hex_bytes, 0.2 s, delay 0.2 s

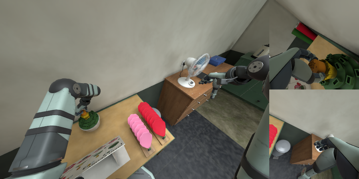R 345 304 306, 0 100 0, 3 0 100, 81, tips 13 -10 103, 18 89 104, 3 90 105, -11 90 102. L -396 614 361, -1 100 -1, 86 1 51, 35, tips 13 -15 104, 20 -62 105, 5 -63 105, -8 -34 55. Base. Camera 825, 0 71 71, 100 0 0

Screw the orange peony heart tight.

7FE7FA7FE8008008000008008008008008008008008008008008008007FE8097F17EA805CC99A88008008008007FA8018067EB802800800800800800800
